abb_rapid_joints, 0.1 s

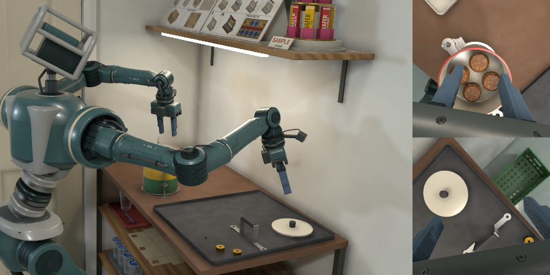R joints 67 77 -47 81 -113 96 45, 461 -600 206, 22 -25 -94, -75 -66 0, 110. L joints 110 9 -99 76 -80 88 80, 521 4 227, 19 5 -98, 24 -97 0, 48. Torso joints 367. Base. Camera -782 -1447 725, 70 67 -26, 70 -71 5
T_ROB_R: MoveAbsJ [67.3,77.3,-46.8,80.7,-113.2,96.2,45.1], vmax, fine, tool0;
T_ROB_R: g_MoveTo 110.0;
T_ROB_L: MoveAbsJ [110.2,9.2,-98.9,76.4,-80.3,87.6,79.7], vmax, fine, tool0;
T_ROB_L: g_MoveTo 48.2;
Set_torso [367.4];
Set_base [0.0,0.0,0.0];

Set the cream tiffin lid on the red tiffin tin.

T_ROB_R: MoveAbsJ [73.0,76.0,-51.6,80.9,-114.0,97.0,45.1], vmax, fine, tool0;
T_ROB_L: MoveAbsJ [110.3,9.2,-98.8,76.3,-80.2,87.7,79.6], vmax, fine, tool0;
Set_torso [366.5];
Set_base [0.0,-0.1,0.0];
